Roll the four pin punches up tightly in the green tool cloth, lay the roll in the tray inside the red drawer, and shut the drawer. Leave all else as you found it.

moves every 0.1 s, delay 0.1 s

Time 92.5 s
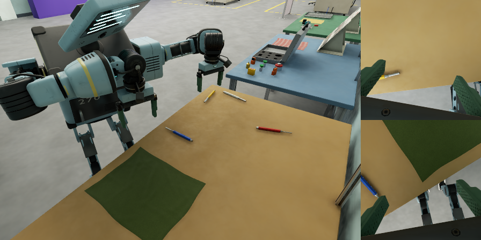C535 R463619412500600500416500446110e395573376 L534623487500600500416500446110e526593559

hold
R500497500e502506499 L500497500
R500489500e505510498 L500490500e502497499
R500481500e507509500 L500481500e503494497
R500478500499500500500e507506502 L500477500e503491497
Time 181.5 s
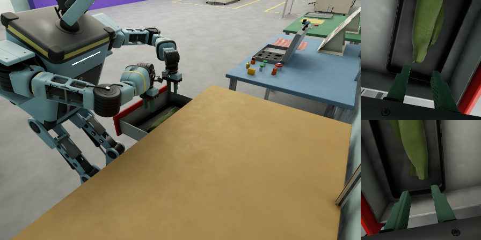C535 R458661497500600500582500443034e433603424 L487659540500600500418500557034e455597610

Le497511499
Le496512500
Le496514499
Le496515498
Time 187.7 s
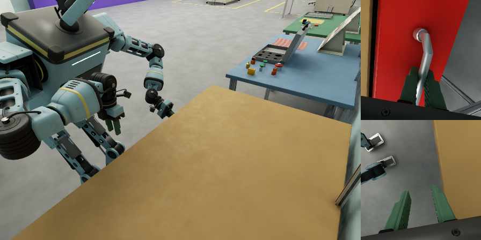C535 R432642426500600500582500443034e393591359 L497684501572547449461588526012e460618595

hold
hold
L510500500
L510500500501499499522
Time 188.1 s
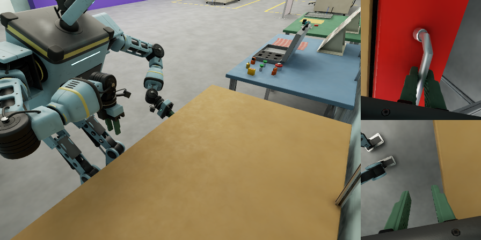C535 R432642426500600500582500443034e393591359 L497684501572548449461588527012e459618595

hold
hold
L503500498
L499496501
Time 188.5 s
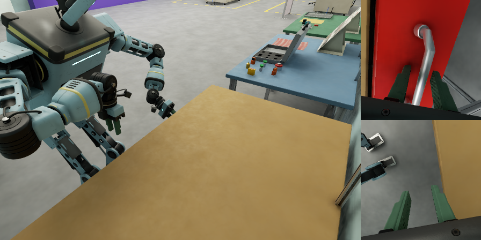C535 R432642426500600500582500443034e393591359 L499684501572548450461588527033e460618595

L489490508
L477486516
L471484520
L470483520e488486520
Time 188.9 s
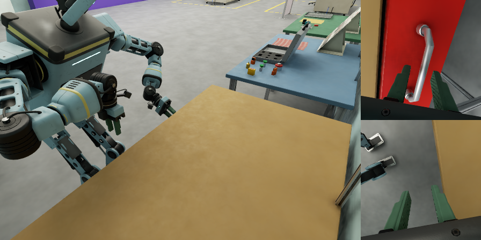C535 R432642426500600500582500443034e393591359 L493680505572548450461588527034e458616599

L471483519e488486519
L477486515e489489516
L487493509e494495508
hold
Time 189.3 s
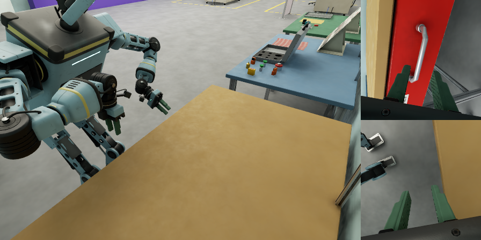C535 R432642426500600500582500443034e393591359 L483674512572548450461588527034e452611607

hold
hold
hold
hold
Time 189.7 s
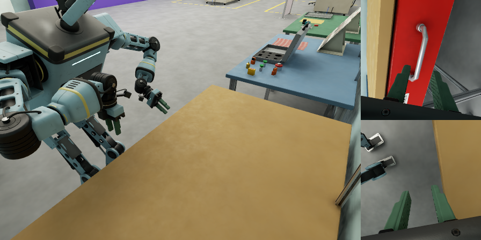C535 R432642426500600500582500443034e393591359 L482673513573547450461588527034e452610608

hold
hold
hold
hold
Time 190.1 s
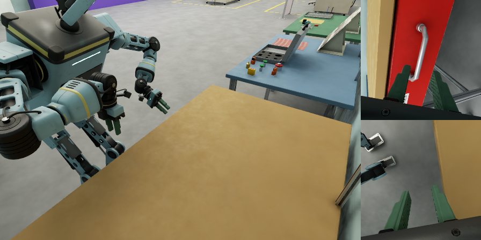C535 R432642426500600500582500443034e393591359 L482673513573547450461588527034e452610608

hold
hold
hold
hold
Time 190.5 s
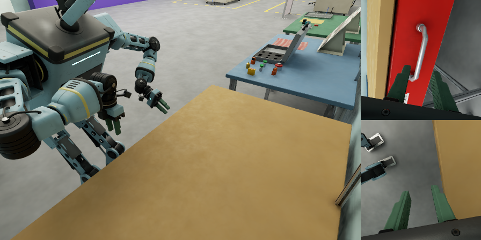C535 R432642426500600500582500443034e393591359 L482673513573547450461588527034e452610608

done
